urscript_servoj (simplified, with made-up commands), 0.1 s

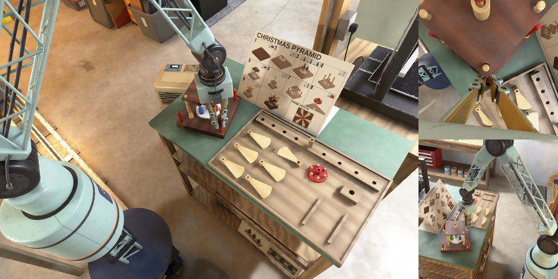R joints 20 37 120 0 23 -73, 644 -227 90, 0 0 -100, 80 -61 0, 12. Torso joints 173. Base. Camera 194 -720 903, 36 47 -81, 66 -74 -13
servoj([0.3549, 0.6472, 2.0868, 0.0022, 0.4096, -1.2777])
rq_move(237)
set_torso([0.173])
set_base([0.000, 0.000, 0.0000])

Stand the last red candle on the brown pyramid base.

servoj([0.3548, 0.6542, 2.0887, 0.0026, 0.3997, -1.2780])
rq_move(255)
